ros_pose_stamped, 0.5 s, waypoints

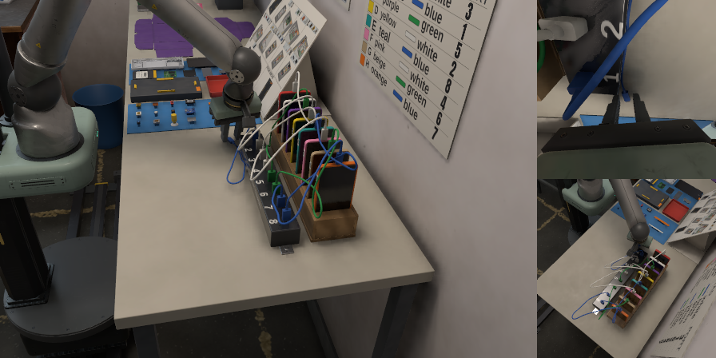R 491 -148 20, -7 34 -94, -98 -21 0, 23. Base. Camera 335 -1148 621, 20 78 -59, 97 -22 4
pose: {position: {x: 0.4911, y: -0.1477, z: 0.0201}, orientation: {x: -0.765, y: 0.620, z: 0.136, w: 0.110}}
gripper: {position: 0.0230}
base: {forward: 0.0000, left: 0.0000, turn_left: 0.000}

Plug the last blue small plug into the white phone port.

pose: {position: {x: 0.4616, y: -0.1526, z: 0.0150}, orientation: {x: -0.716, y: 0.633, z: 0.219, w: 0.199}}
gripper: {position: 0.0150}
base: {forward: 0.0000, left: -0.0002, turn_left: 0.000}
